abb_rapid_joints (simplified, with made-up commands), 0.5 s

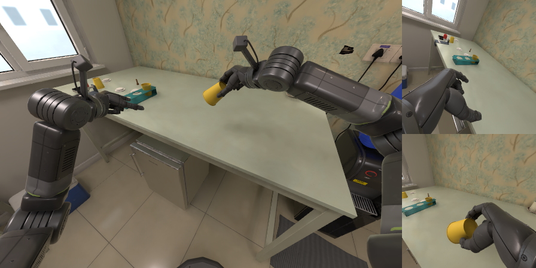R joints 103 53 -77 111 55 -64 95, 558 -151 1247, 43 51 -74, 89 -35 29, 46, tips 15 16 124, 24 77 125, 7 77 125, -10 41 62, -21 40 55. L joints 53 27 -18 116 28 -89 94, 568 172 1206, 55 -67 -50, -77 -64 0, 56, tips 15 2 124, 15 -95 126, 6 -43 75, -10 -40 66, -21 -39 59. Torso joints 327. Base. Head -8 38. Camera 88 -10 1430, 77 -11 -63, -14 -99 0
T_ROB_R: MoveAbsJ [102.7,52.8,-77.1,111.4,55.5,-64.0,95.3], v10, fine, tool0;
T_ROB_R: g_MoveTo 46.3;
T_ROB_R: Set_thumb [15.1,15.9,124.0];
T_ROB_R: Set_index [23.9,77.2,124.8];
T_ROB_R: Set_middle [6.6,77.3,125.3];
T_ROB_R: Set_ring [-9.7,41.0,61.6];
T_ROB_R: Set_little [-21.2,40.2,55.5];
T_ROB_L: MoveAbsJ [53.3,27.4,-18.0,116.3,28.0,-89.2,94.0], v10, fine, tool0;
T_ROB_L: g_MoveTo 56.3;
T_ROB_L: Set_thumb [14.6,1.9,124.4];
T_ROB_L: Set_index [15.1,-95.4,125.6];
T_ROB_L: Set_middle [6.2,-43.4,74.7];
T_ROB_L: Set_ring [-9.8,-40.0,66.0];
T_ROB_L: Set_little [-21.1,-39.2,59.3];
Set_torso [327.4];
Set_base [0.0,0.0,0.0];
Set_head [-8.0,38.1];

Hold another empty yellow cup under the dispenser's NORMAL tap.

T_ROB_R: MoveAbsJ [102.7,52.9,-77.0,111.5,55.5,-63.9,95.3], v200, fine, tool0;
T_ROB_R: g_MoveTo 31.7;
T_ROB_R: Set_thumb [15.2,18.7,123.9];
T_ROB_R: Set_index [23.8,75.9,124.7];
T_ROB_R: Set_middle [6.5,76.4,125.0];
T_ROB_R: Set_ring [-9.8,41.0,61.9];
T_ROB_R: Set_little [-20.9,40.3,55.3];
T_ROB_L: MoveAbsJ [53.4,27.4,-18.1,116.4,27.9,-89.3,94.1], v200, fine, tool0;
T_ROB_L: g_MoveTo 56.6;
T_ROB_L: Set_thumb [14.7,2.3,124.4];
T_ROB_L: Set_index [15.0,-96.2,125.1];
T_ROB_L: Set_middle [6.2,-43.3,74.7];
T_ROB_L: Set_ring [-10.0,-39.9,65.8];
T_ROB_L: Set_little [-21.6,-39.1,59.3];
Set_base [-21.3,-69.3,-0.7];
Set_head [-7.9,38.1];
